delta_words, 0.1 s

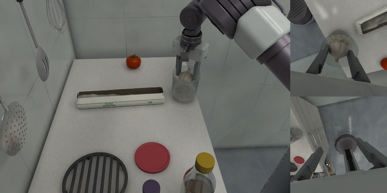R 481 319 674, 0 100 0, 99 0 13, 104. L 145 501 687, 0 100 0, -82 0 58, 54. Camera 594, 0 65 76, 100 0 0

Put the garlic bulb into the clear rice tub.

R right 0 tipaway 0 L down 27 tipaway 0 close 4
